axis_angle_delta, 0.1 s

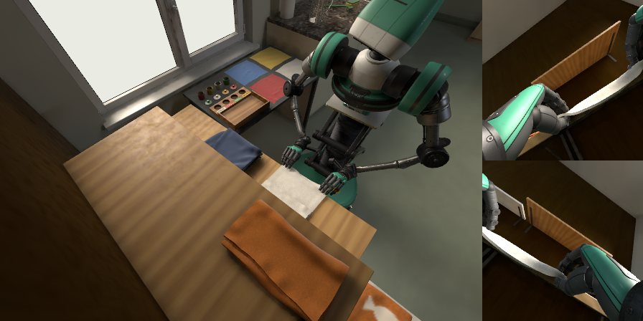R 445 -89 3, 93 14 -34, 34 5 94, 7, tips 15 35 124, 21 58 125, 4 56 126, -13 53 122, -28 53 109. L 449 108 1, 93 -13 -34, -33 6 -94, 7, tips 15 -36 125, 21 -58 126, 4 -58 126, -13 -56 122, -28 -52 109. Base. Camera 1035 202 949, -39 -43 -81, -69 73 -6

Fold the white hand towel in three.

right position: 0.0 0.0 0.1; rotation: 0.48 0.87 -0.11 0.1; gripper: 0.0; thumb: 0.0 0.5 0.0; index: 0.0 -0.5 0.0; middle: 0.0 -0.6 0.0; ring: 0.0 -0.5 -0.1; little: 0.1 -0.3 0.0
left position: 0.0 0.0 0.0; rotation: -1.00 -0.01 0.10 0.3; gripper: 0.0; thumb: 0.0 -0.5 0.0; index: 0.0 0.7 -0.1; middle: 0.0 0.7 -0.1; ring: 0.0 0.6 0.0; little: 0.1 0.2 0.0
base: 0.0 0.0 0.0
